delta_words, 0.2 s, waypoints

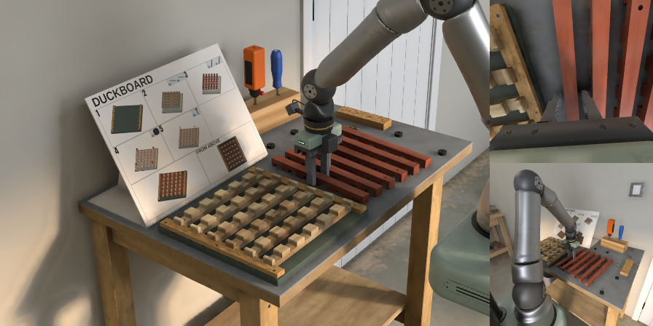R 138 878 1608, 0 100 0, 72 0 69, 36. Base. Camera 897, -2 46 89, 100 4 0

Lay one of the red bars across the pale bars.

R down 1 tipaway 0
